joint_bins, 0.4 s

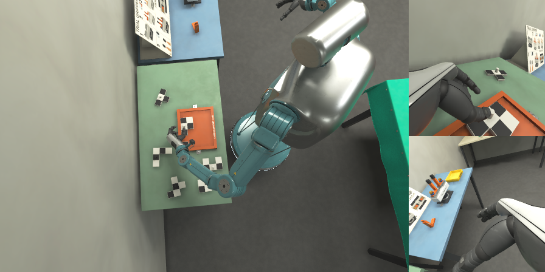R joints -28 18 44 143 51 -76 73, 319 -371 247, 51 63 -59, 54 -77 -35, 96, tips 15 -12 123, 21 106 124, 4 106 125. L joints -6 59 -23 79 -22 22 135, 415 388 65, 26 -75 -60, -94 -33 1, 20, tips 15 -22 124, 15 -72 126, 6 -43 73. Torso joints 408. Base. Camera 97 578 1399, 14 -17 -98, -82 -58 -1

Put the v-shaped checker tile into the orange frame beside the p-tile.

128 128 128 128 128 128 128 255 128 128 128 128 128 128 128 128 128 91 114 169 150 146 79 121 52 128 128 128 128 128 128 128 128 128 128 128 128 128
